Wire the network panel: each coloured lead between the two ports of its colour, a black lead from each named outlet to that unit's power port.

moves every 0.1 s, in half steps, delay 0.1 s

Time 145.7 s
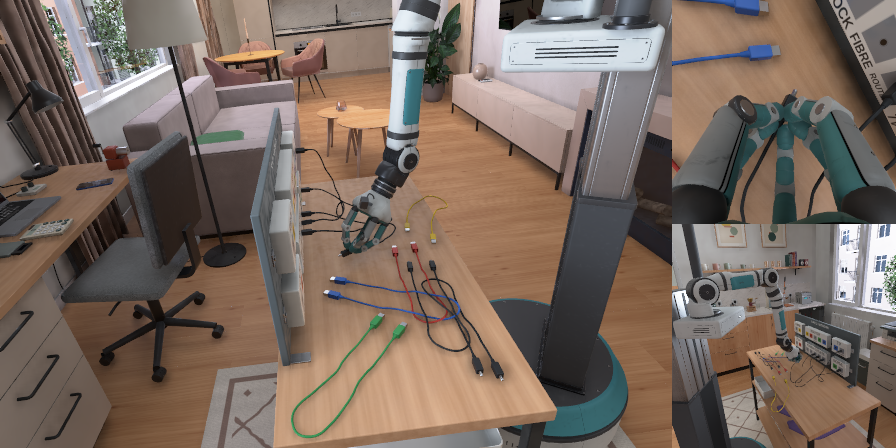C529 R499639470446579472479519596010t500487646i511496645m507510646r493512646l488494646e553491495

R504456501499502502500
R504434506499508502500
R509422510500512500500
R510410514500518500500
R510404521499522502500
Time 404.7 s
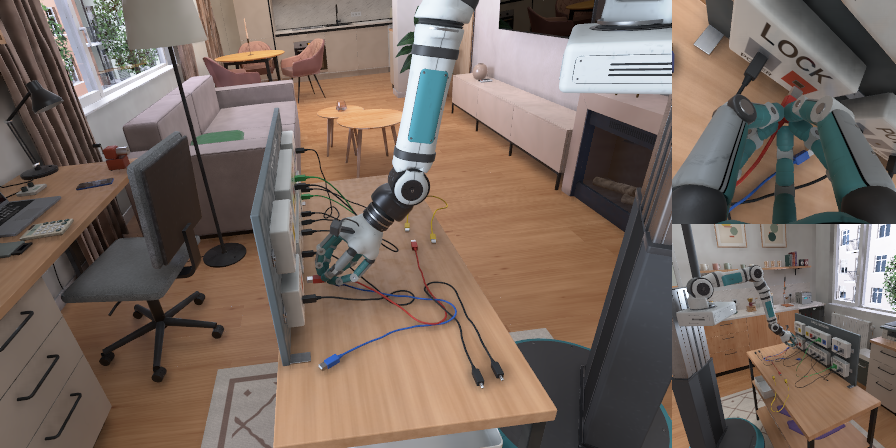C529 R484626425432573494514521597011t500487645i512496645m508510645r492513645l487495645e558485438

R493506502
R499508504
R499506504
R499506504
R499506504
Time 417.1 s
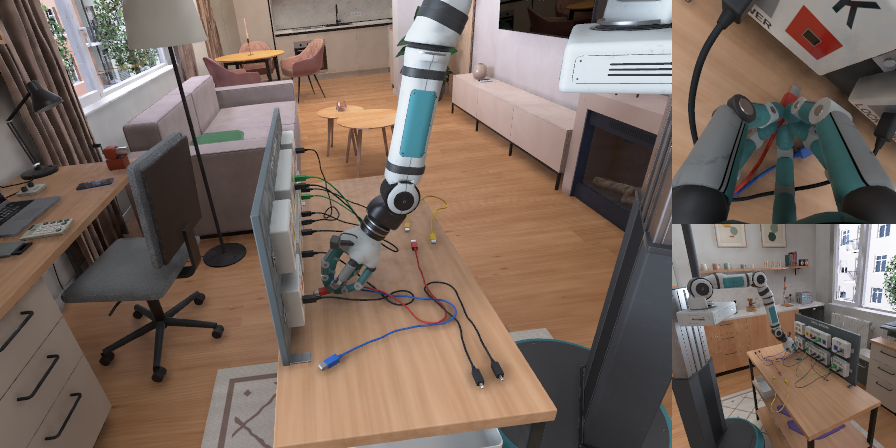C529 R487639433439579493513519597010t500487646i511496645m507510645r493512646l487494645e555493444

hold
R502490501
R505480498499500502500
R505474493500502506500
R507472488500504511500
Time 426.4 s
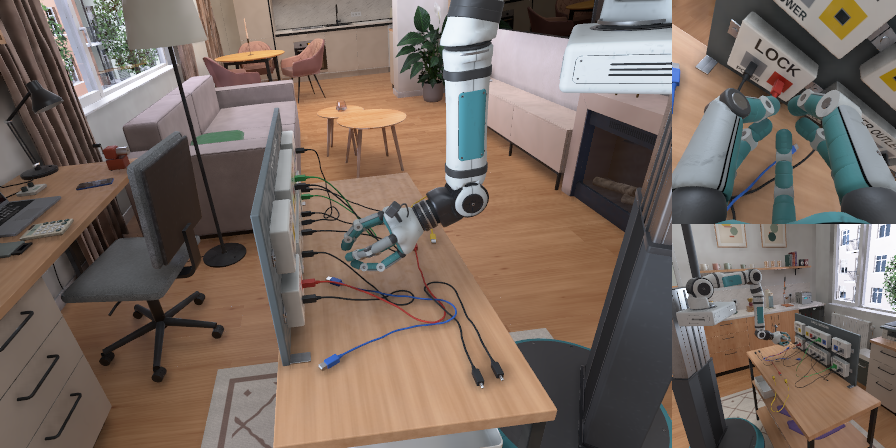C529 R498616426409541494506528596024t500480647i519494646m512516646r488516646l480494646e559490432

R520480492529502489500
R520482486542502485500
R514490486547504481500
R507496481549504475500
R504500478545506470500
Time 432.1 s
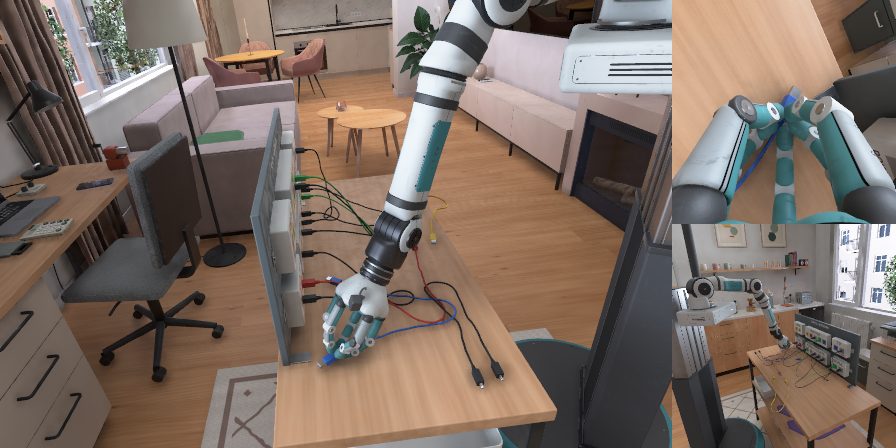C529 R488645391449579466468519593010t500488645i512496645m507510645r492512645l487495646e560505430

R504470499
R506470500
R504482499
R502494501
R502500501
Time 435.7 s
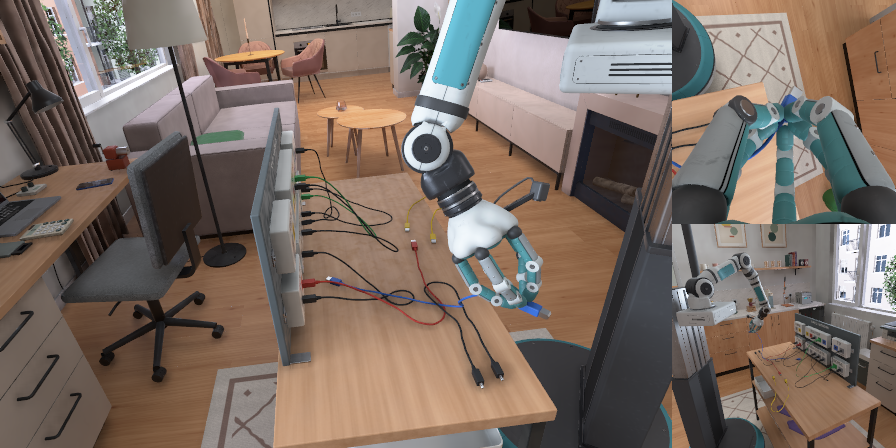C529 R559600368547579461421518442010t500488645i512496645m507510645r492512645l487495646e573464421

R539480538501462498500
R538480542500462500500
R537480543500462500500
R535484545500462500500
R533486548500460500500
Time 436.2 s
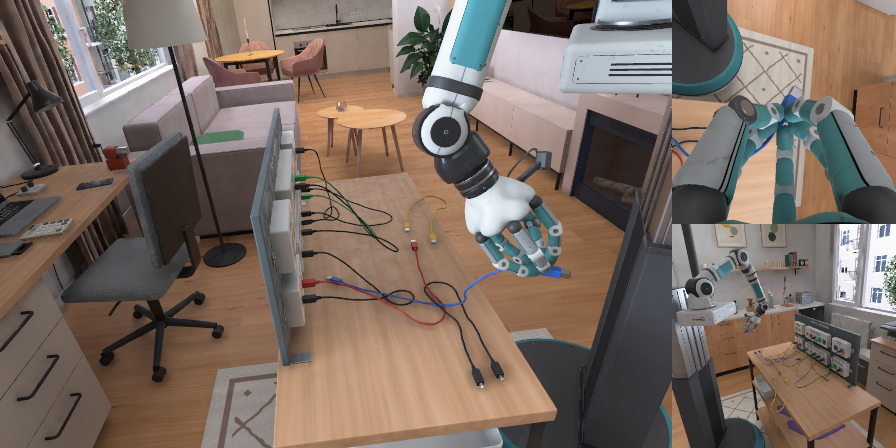C529 R569595378557579478443518420010t500488645i512496645m507510645r492512645l487495646e577458421

R530486551500462500500
R530486553503462499500
R526490556503462499500
R524492558500462500500
R521492561500462500500
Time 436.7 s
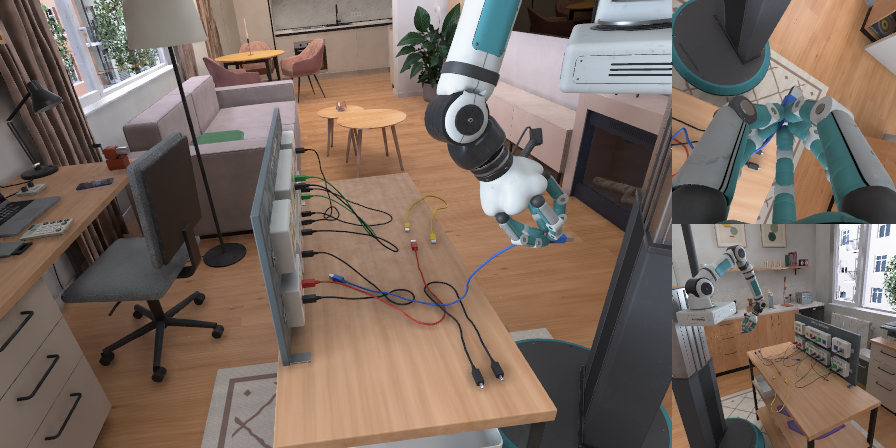C529 R577590394562579502479519404010t500488645i512496645m507510645r492512645l487495646e580453421

R517494564500462500500
R515498565500462500500
R512500566502462501500
R509502569502462501500
R506504570500462500500
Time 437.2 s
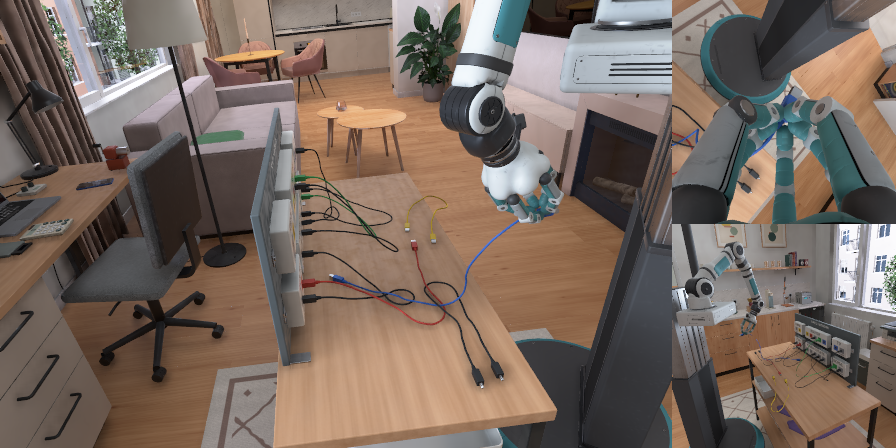C529 R581589412557579523514518403010t500488645i512496645m507510645r492512645l487495646e582449423

R504506572500462500500
R501508575502460501500
R496512575502460501500
R492514576499462502500
R487518578499462502500
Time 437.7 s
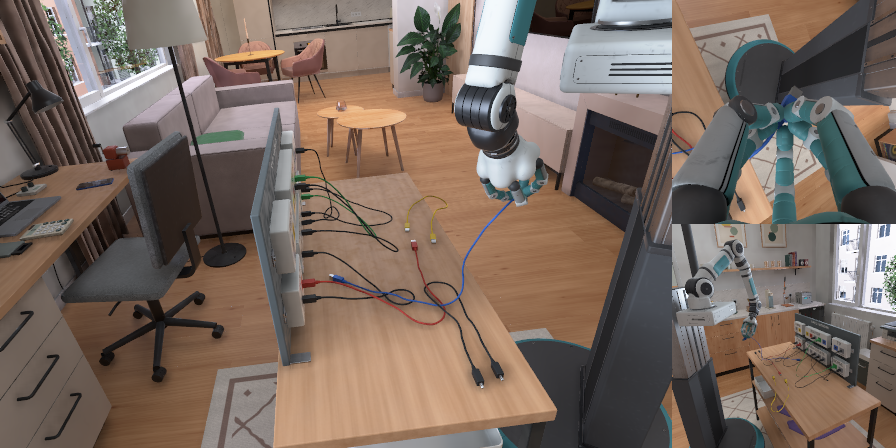C529 R581591432545579542548518414010t500488645i512496645m507510645r492512645l487495646e582447425

R483522581501462503500
R481526582502462501500
R476528583502462501500
R470534583499462502500
R468540582499462502500
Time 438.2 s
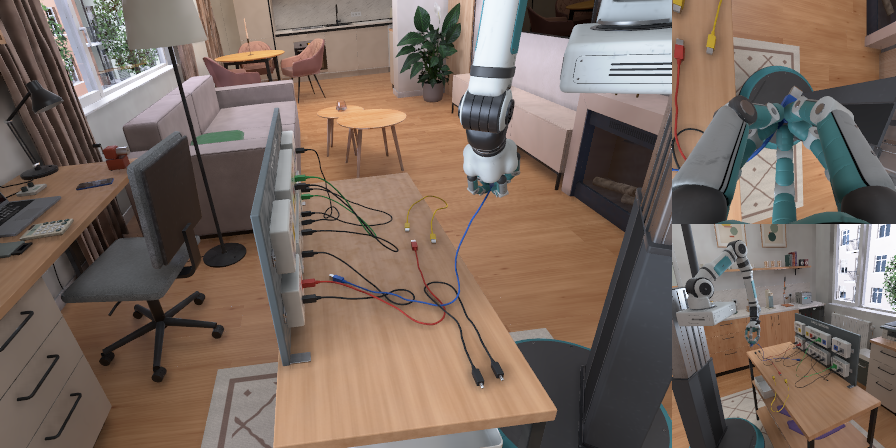C529 R575596454528579555575518436010t500488645i512496645m507510645r492512645l487495646e578449431

R464544581501462503500
R461548579501464503500
R459548572501466503500
R462548565499470502500
R466544552499476502500
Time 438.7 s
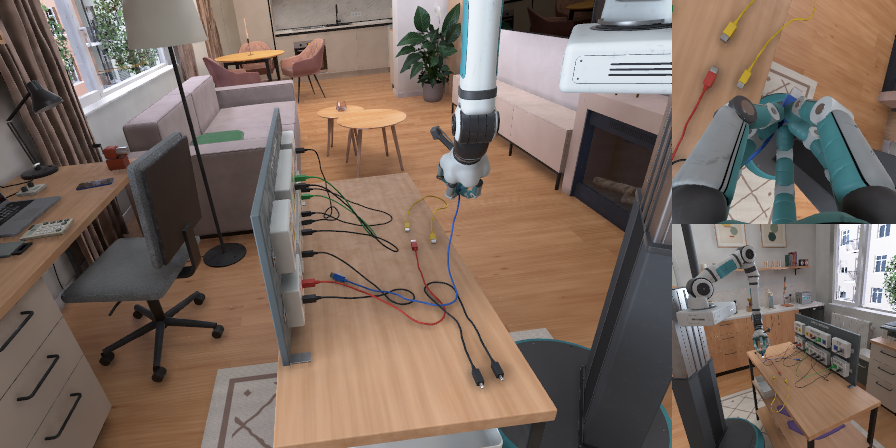C529 R564608476508579561592518465010t500488645i512496645m507510645r492512645l487495646e567458440

R473536539501482503500
R485520522501490503500
hold
hold
hold
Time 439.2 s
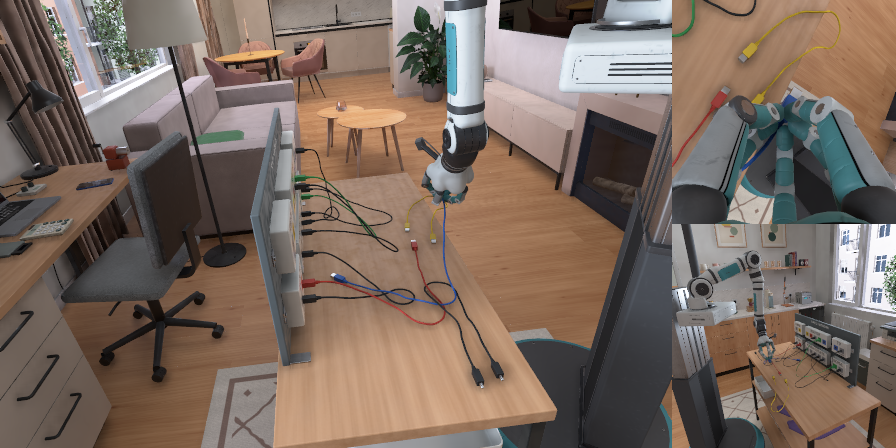C529 R558615485499579561596518478010t500488645i512496645m507510645r492512645l487495646e562465447

hold
R496514494500498500500
R490530486
R485542477500498500500
R482550474500496500500
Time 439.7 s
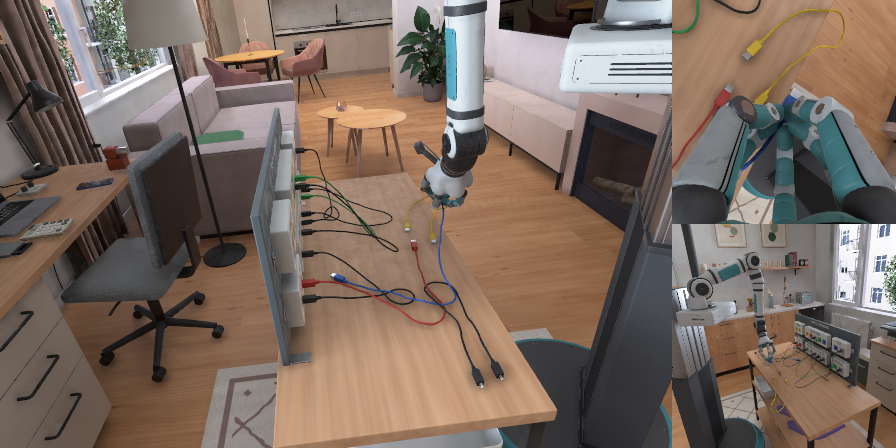C529 R557618483498579561596518479010t500488645i512496645m507510645r493512645l487495646e561468445

R481560470499496502500
R480568467499494502500
R481570470499494502500
R485568476499494502500
R492562482
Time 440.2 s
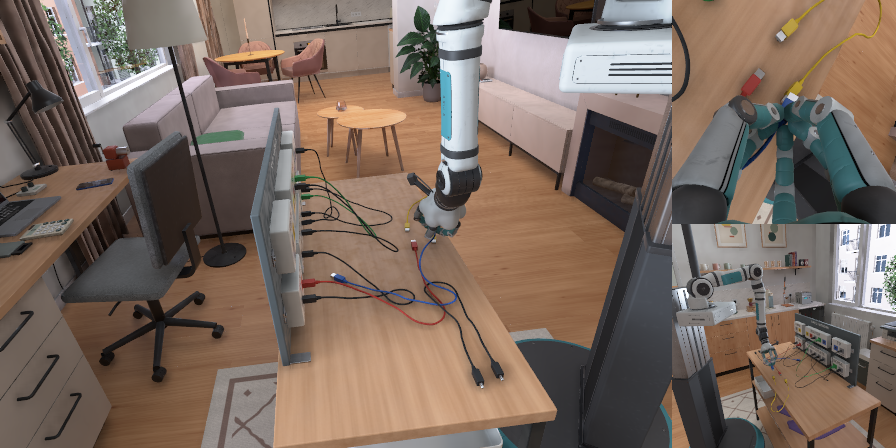C529 R551634475496579562597519483009t500488645i512496645m507510645r493512645l487495645e558485438

R496552488500496500500
R498540493
R501528498
R502514501
hold
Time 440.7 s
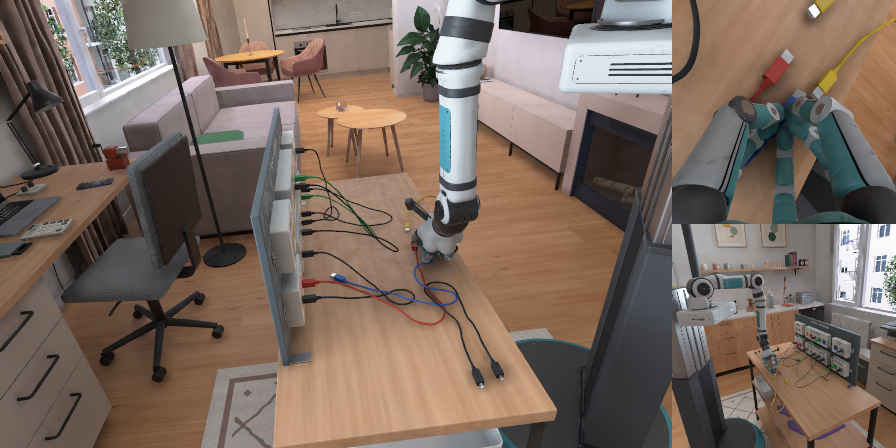C529 R549647472494578562597519486009t500488645i512496645m507510645r493511645l487495645e558497435

R502504501
hold
R502502501
hold
hold
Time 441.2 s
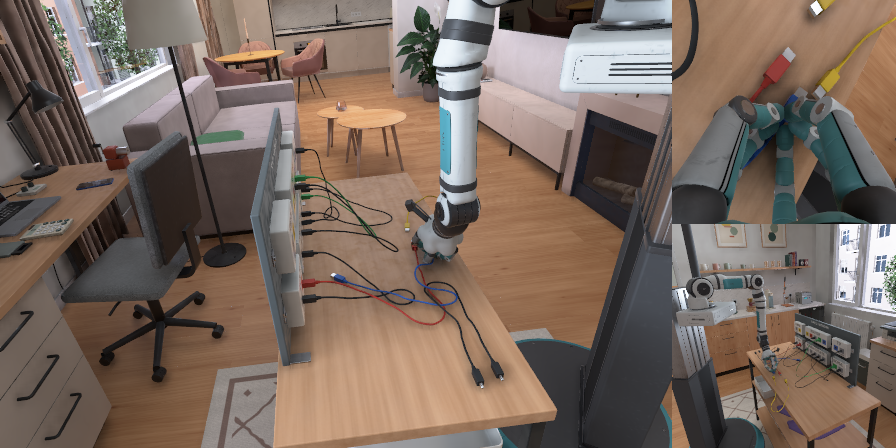C529 R549648472494579562597519486009t500488645i512496645m508510645r493511645l488495645e558498435

R501500503t500498500i501500500m500501500r499500500l499501500
R501498504t500494501i505498501m502504501r496503501l495500501
R502496507t500492501i507498501m504506501r495505501l493499501
R502494505i506498501m504506501r495505501l493498501
R504484495i504499501r497503501
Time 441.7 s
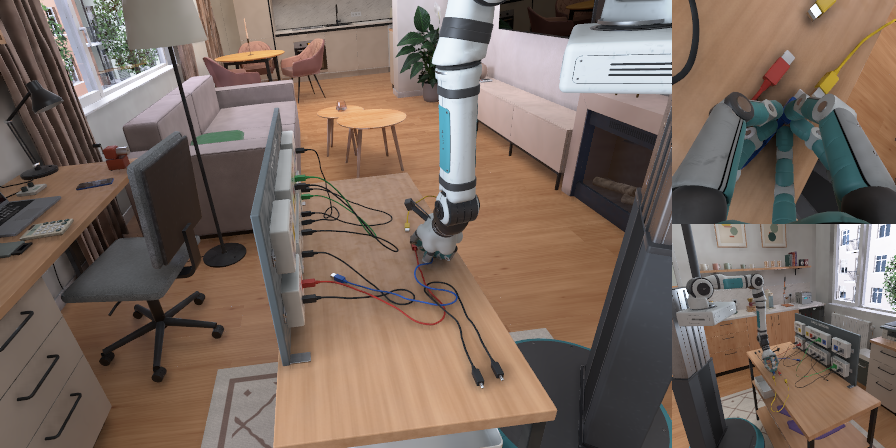C529 R549647472494579561597519486017t500483646i515495645m509513646r491514646l485495646e558497436

R504474482l498499501
R505464468
R509460458
R508464448
R508472443
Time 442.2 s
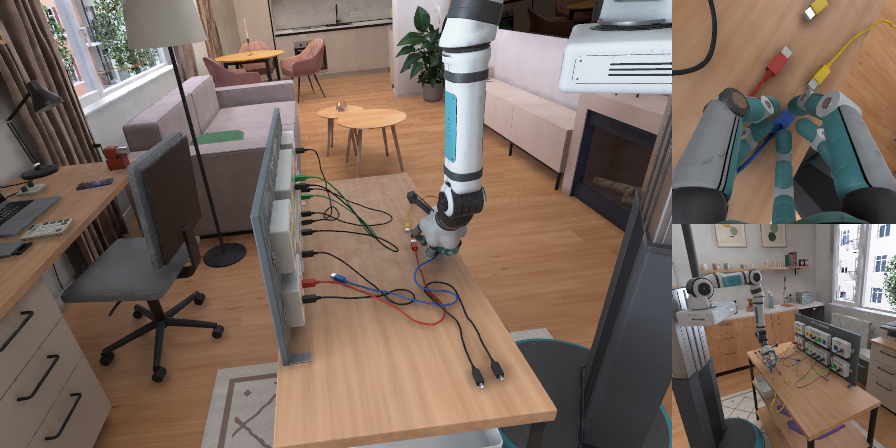C529 R549639466493579561597519486025t500480646i519494646m512517646r488517646l480493647e560489430

R505484462
hold
hold
hold
hold
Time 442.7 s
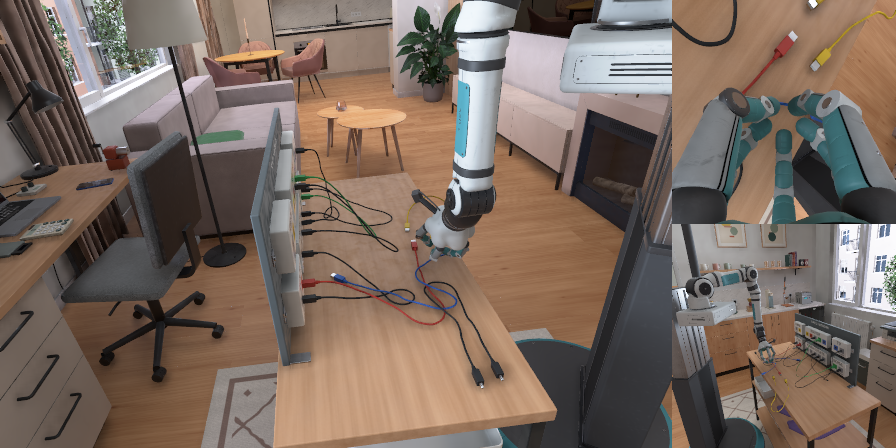C529 R550635458494579562597519486025t500480646i519494646m512517646r488517646l480493647e564486424

hold
hold
hold
hold
hold
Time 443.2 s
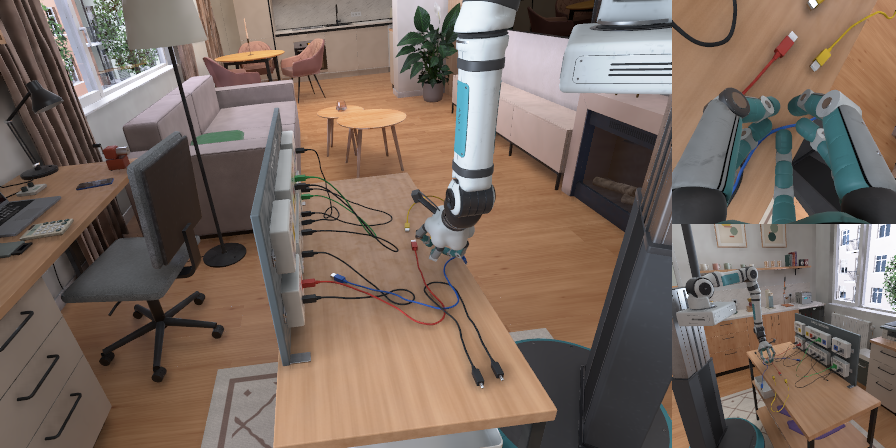C529 R550635458494579562597519486025t500480646i519494646m512517646r488517646l480493647e564486424

hold
hold
hold
hold
hold
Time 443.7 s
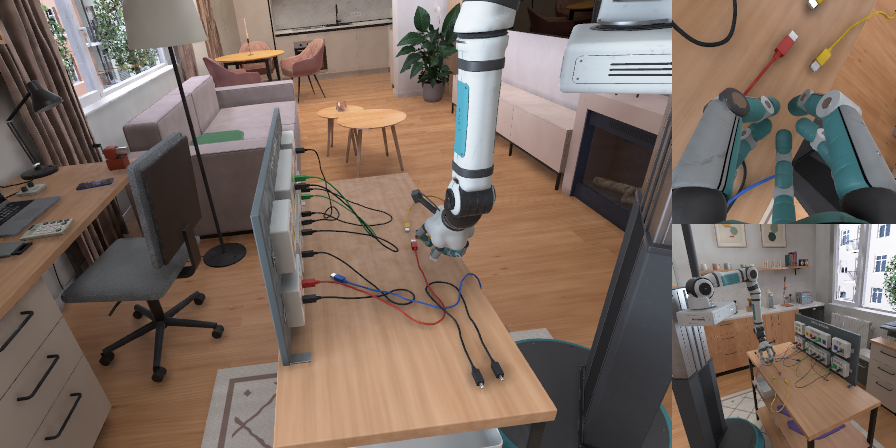C529 R550635458494579562597519486025t500480646i519494646m512517646r488517646l480493647e564486424

hold
hold
hold
hold
hold
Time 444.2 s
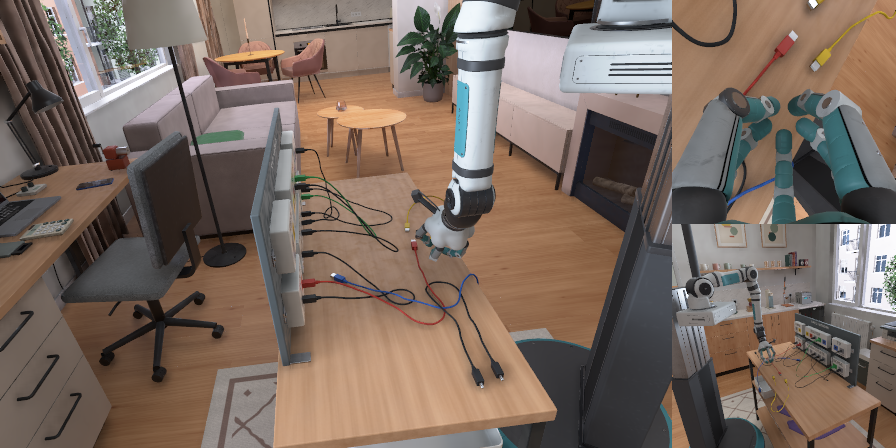C529 R550635458494579562597519486025t500480646i519494646m512517646r488517646l480493647e564486424

hold
hold
hold
hold
hold
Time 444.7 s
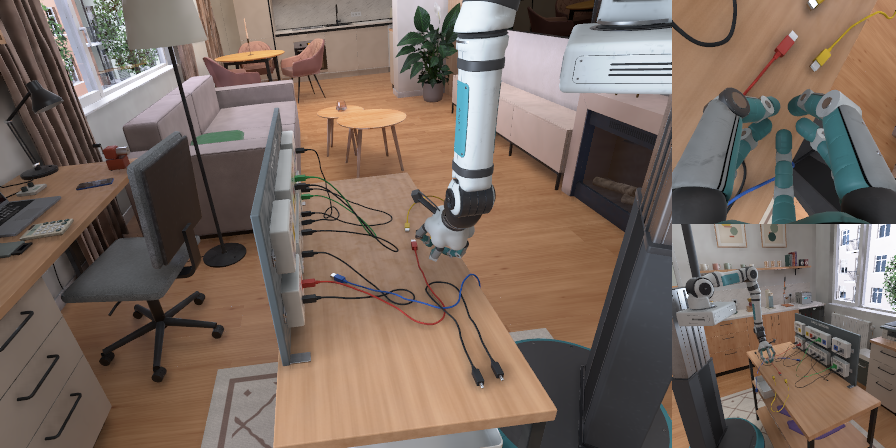C529 R550635458494579562597519486025t500480646i519494646m512517646r488517646l480493647e564486424

hold
hold
hold
hold
hold
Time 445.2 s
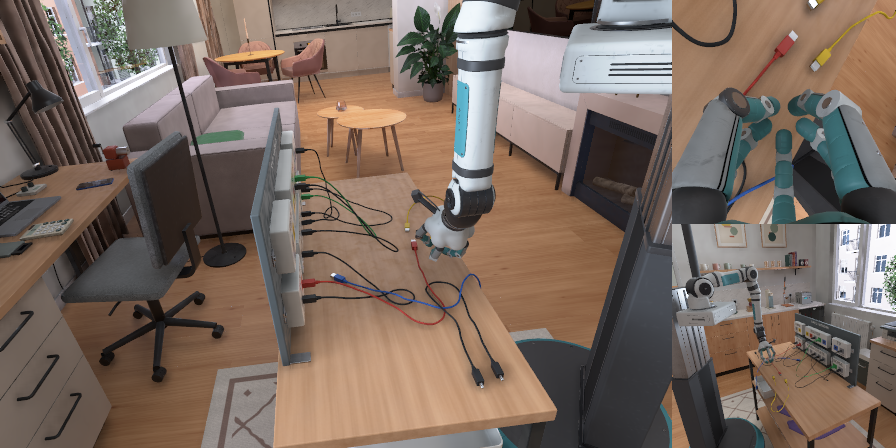C529 R550635458494579562597519486025t500480646i519494646m512517646r488517646l480493647e564486424

hold
hold
hold
hold
hold
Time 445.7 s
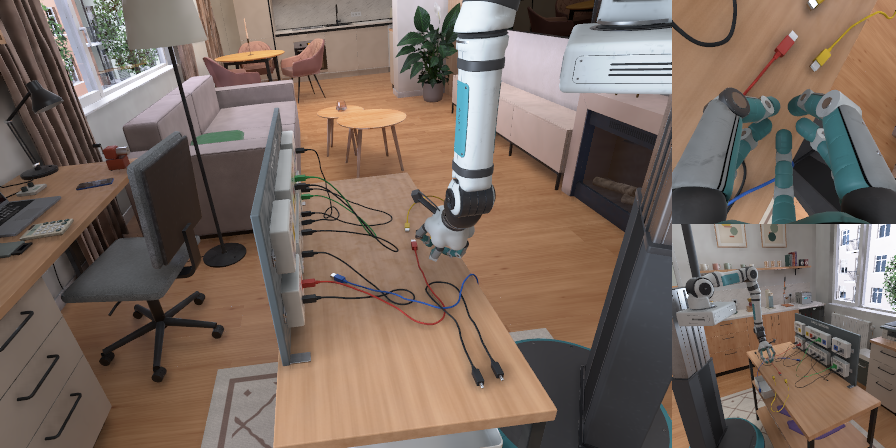C529 R550635458494579562597519486025t500480646i519494646m512517646r488517646l480493647e564486424

hold
hold
hold
hold
hold
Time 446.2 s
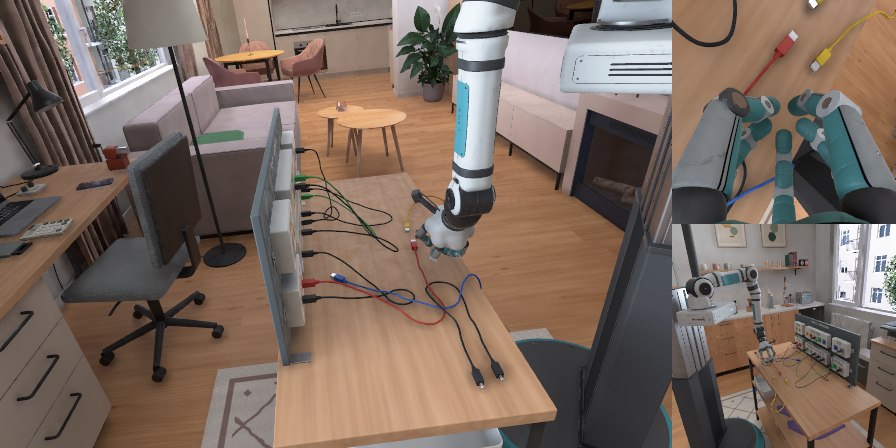C529 R550635458494579562597519486025t500480646i519494646m512517646r488517646l480493647e564486424

hold
hold
hold
hold
hold
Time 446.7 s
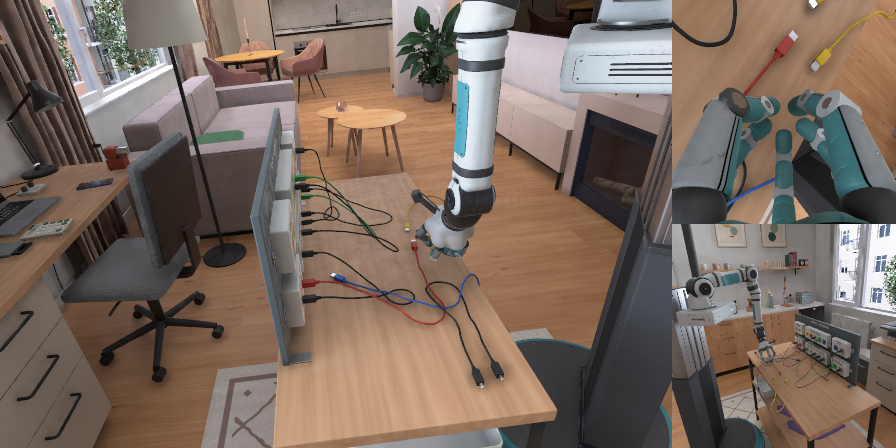C529 R550635458494579562597519486025t500480646i519494646m512517646r488517646l480493647e564486424

hold
hold
hold
hold
hold
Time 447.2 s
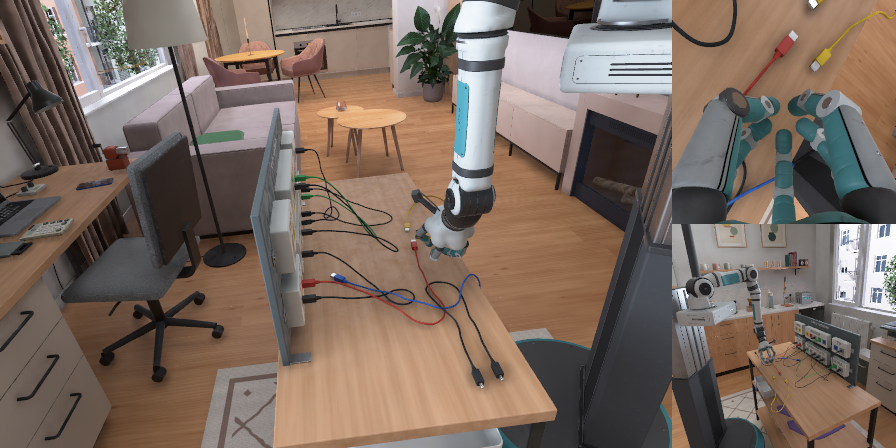C529 R550635458494579562597519486025t500480646i519494646m512517646r488517646l480493647e564486424

hold
hold
hold
hold
hold
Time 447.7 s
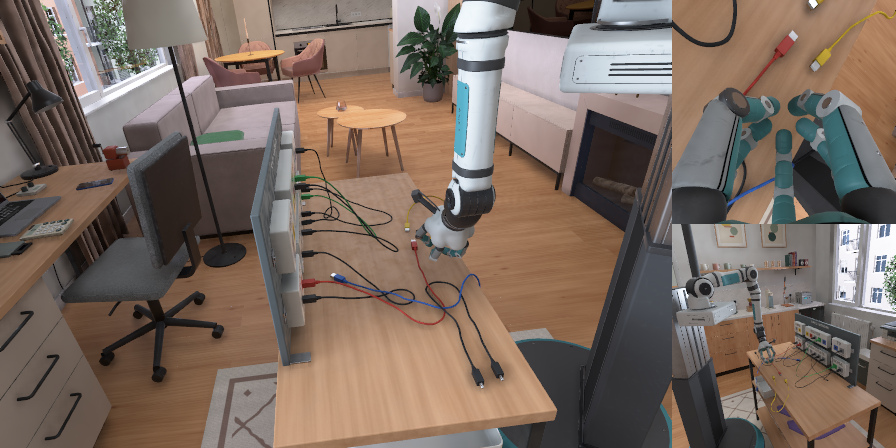C529 R550635458494579562597519486025t500480646i519494646m512517646r488517646l480493647e564486424

hold
hold
R514486497496506505500
R523470489491516512500
R521468482487528519500
R516478478480538525500
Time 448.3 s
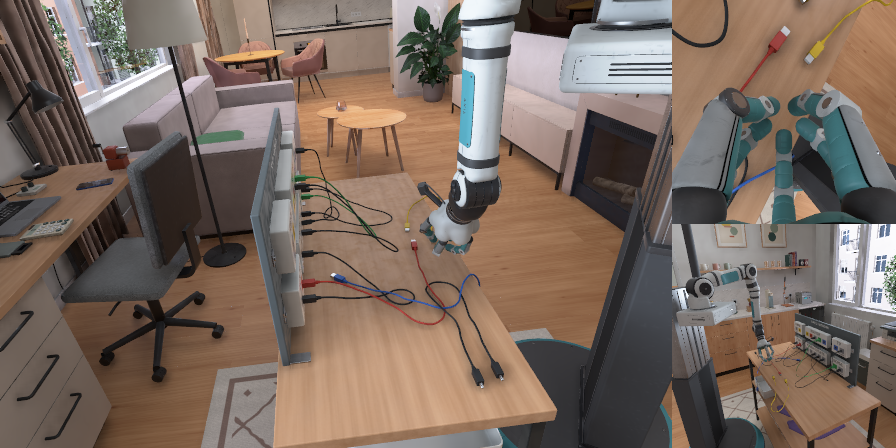C529 R553631456494581559594524477025t500480646i519494646m512517646r488517646l480493647e565481424

R511482476480542527500
R508484473480544527500
R507488469478546526500
R505490468477546523500
R503490467477546522500
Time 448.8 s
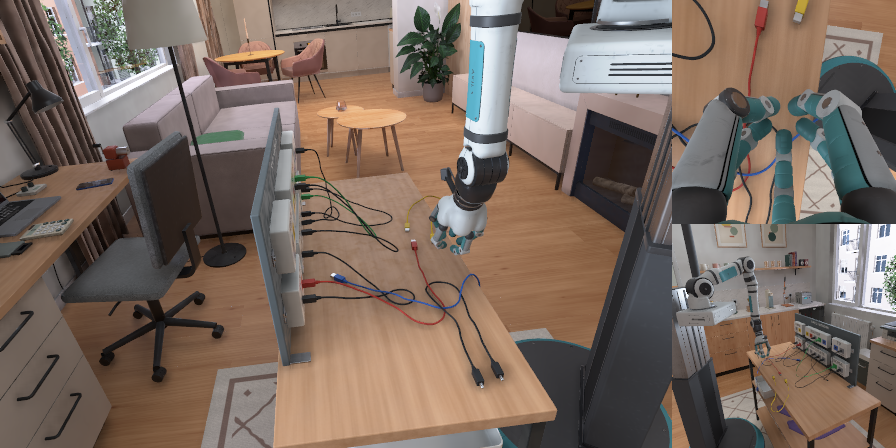C529 R555627448494590544569536437025t500480646i519494646m512517646r488517646l480493647e568471425

R502492467478546520500
R500494464478548520500
R500496464477548517500
R499496461477548515500
R498496463478550513500
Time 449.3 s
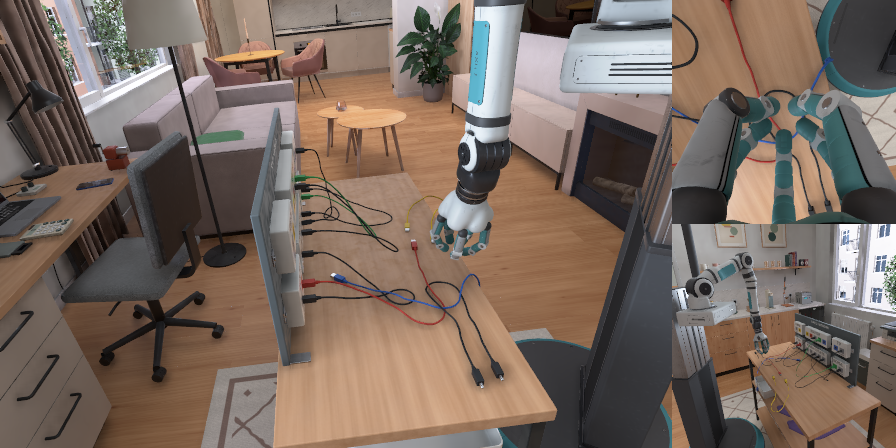C529 R555624437493596528527528408025t500480646i519494646m512517646r488517646l480493647e570465426

R498498463477550511500
R498500463476548508500
R498500463469544504500
R498500465463538497500
R499502468458534493500
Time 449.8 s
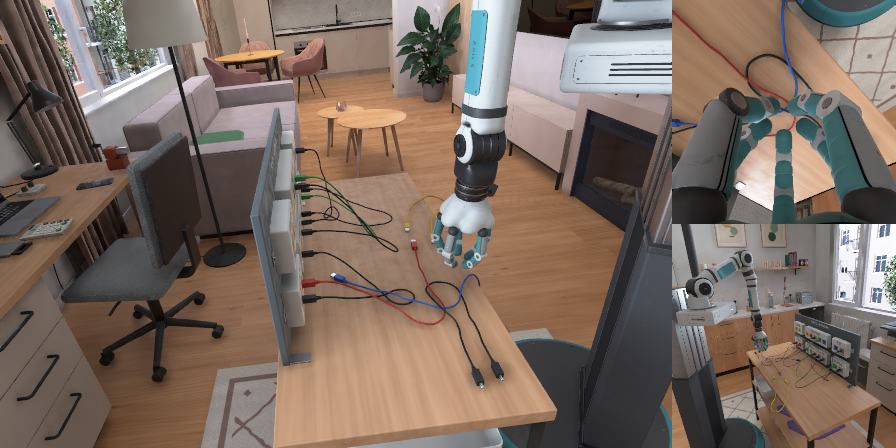C529 R553624425494600506482505402025t500480646i519494646m512517646r488517646l480493647e570462428

R497504467458532493500
R498504465465538491500
R499504461474546490500
R499506461479550486500
R497508461480550484500
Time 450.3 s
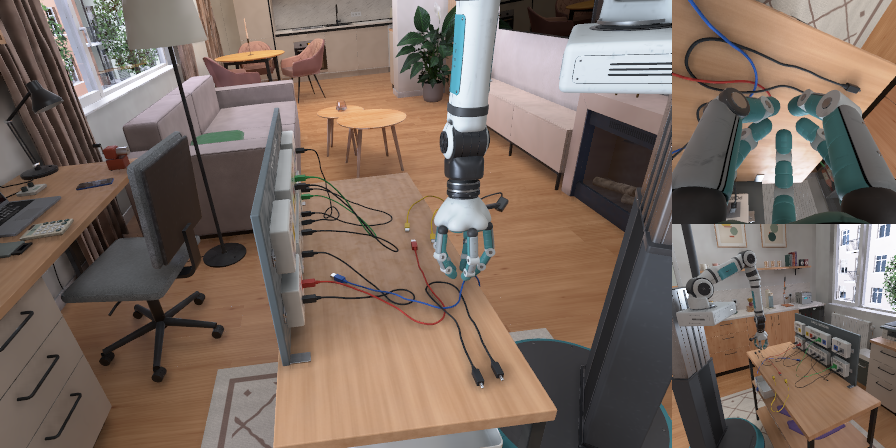C529 R551624416498598478450480416025t500480646i519494646m512517646r488517646l480493647e567463435

R495508462481550482500
R497508463481548482500
R497510463480548480500
R497512463481548476500
R495514466484546475500
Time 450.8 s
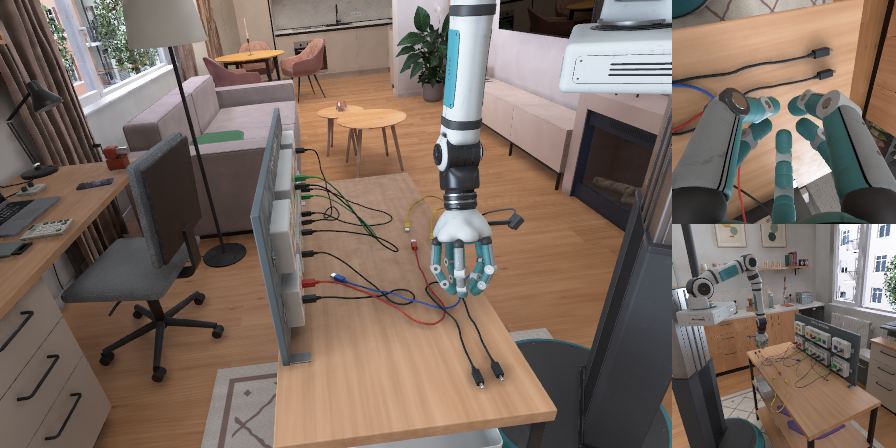C529 R550626403500592460412481456025t500480646i519494646m512517646r488517646l480493647e564468434

R495516466484546475500
R496518469482546472500
R498520471483544470500
R496524475484544469500
R497530478486540469500
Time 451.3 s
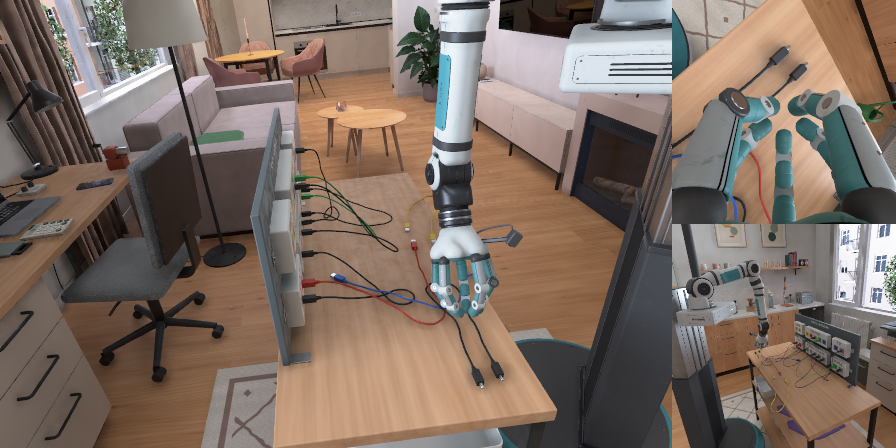C529 R548630394503584446400503499025t500480646i519494646m512517646r488517646l480493647e561477434

R498538482489530477500
R500540489492518487500
R501526496496508494500
hold
hold
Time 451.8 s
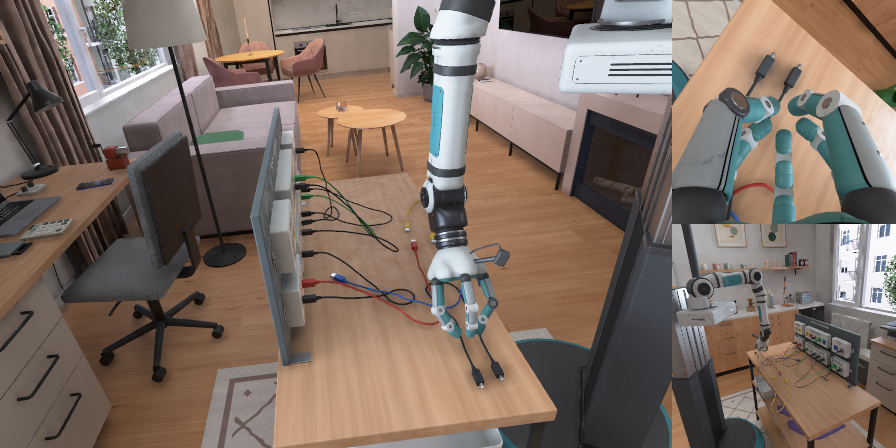C529 R547638390505579439404519518025t500480646i519494646m512517646r488517646l480493647e559489434

hold
R504508482
R504516465
R505524457
R505528457
R507528464
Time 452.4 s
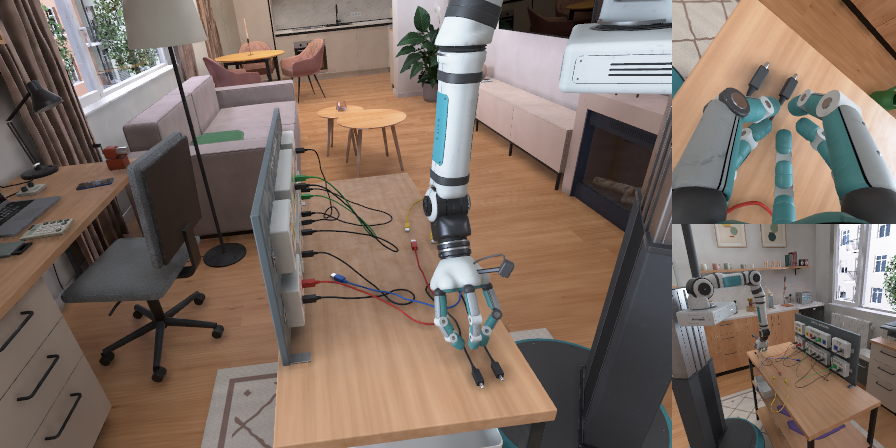C529 R547641384505579439403519518025t500480646i519494646m512517646r488517646l480493647e560492429

R505526474
R504524484
R501518492
R501510496
R503506499
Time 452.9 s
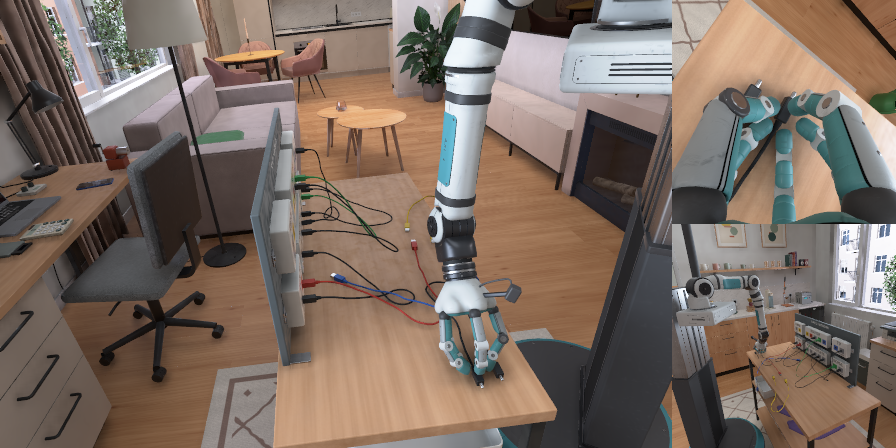C529 R548647377504579439403519518024t500480646i519494646m512517646r489515646l482493646e562499424

Rl497501501
Rt500501500i499500500m499499500r499501501l499502501
Rt500504500i496501500m497496500r501498501l502502501
Rl502502501
Rt500504500i496501500m497496500r501498501l502502501
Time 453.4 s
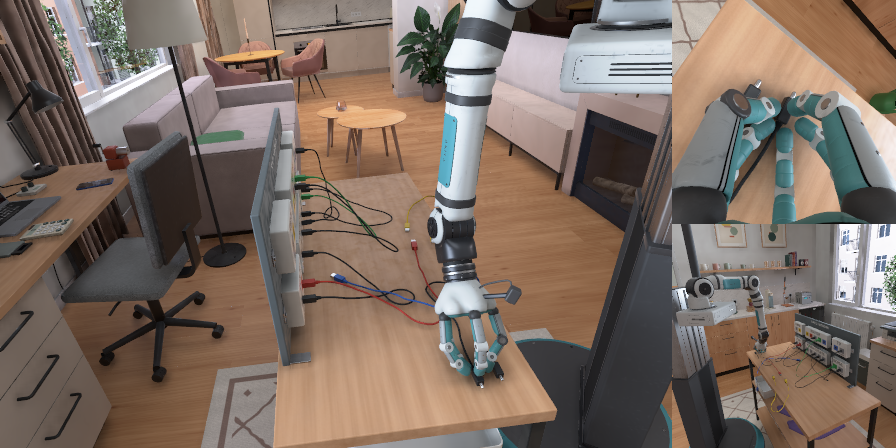C529 R548648377504579439403519518019t500482646i517494646m511515647r491514646l485494646e562499424

Rt500501499i498501498m499498498r500499499l501502499
Rt500501499i497501498m498498498r500498499l502502498
Rt500502499i496501498m498497498r501497498l504502498
R502500501m498497499
R502498501r501497499l503502499
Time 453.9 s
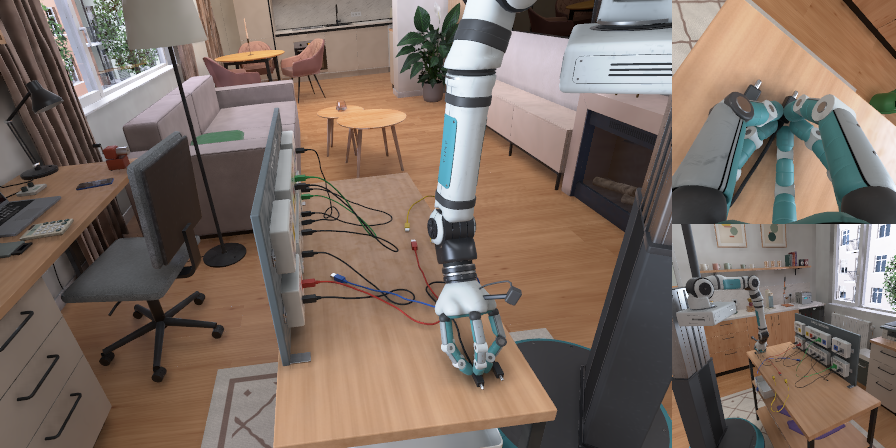C529 R548648377504579439403519518013t500485645i512496644m508511645r492513645l487494645e562500424

R502494501t500501500
R502494501
R502490501
R504486501
R502482501
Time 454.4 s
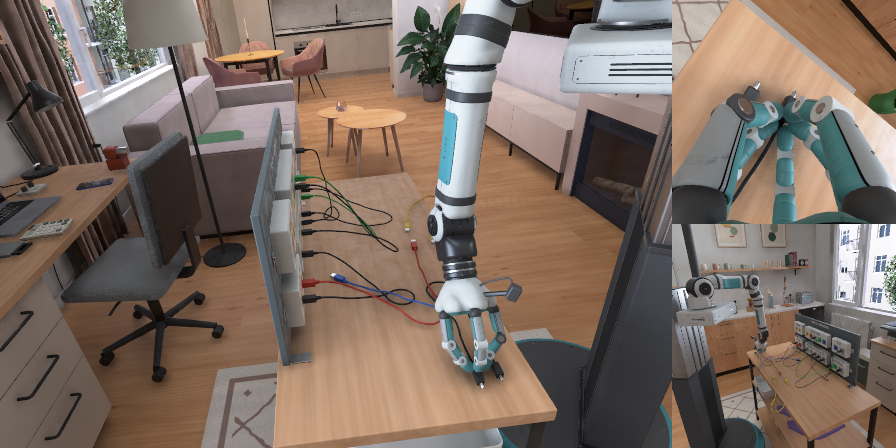C529 R548646377504579439403519518011t500486645i512496644m507510645r493512645l488494646e562498424

R502478501
R502472501
R502470501
R502482501
hold
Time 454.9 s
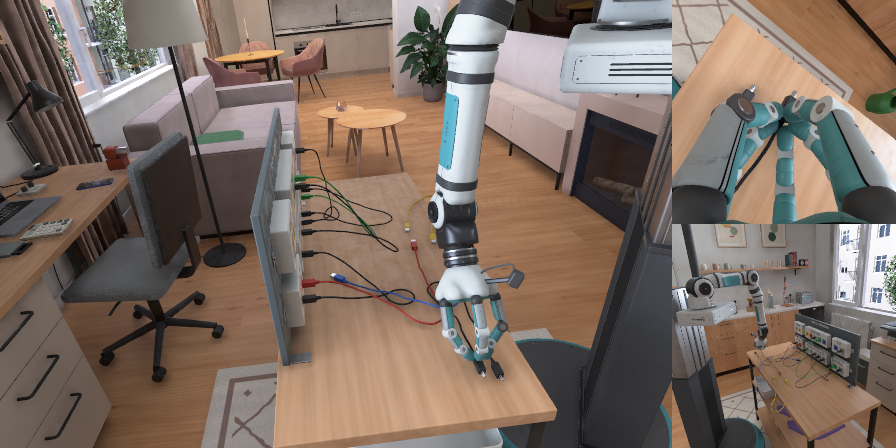C529 R548639377504579439403519518011t500486645i512496644m507510645r493512645l488494646e563491424

hold
R502500501
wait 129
R503484516
R505466534500504500500
R502454552499514502500
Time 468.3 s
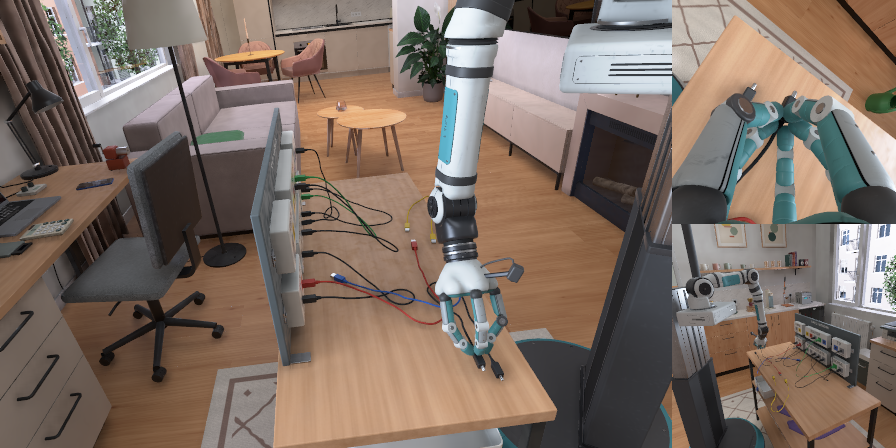C529 R548636379504579439404519518011t500486645i512496644m507510645r493512645l488494646e563489425

R498450563499526502500
R494450570499534502500
R490454573499536502500
R488462574497538501500
R484468573497538501500
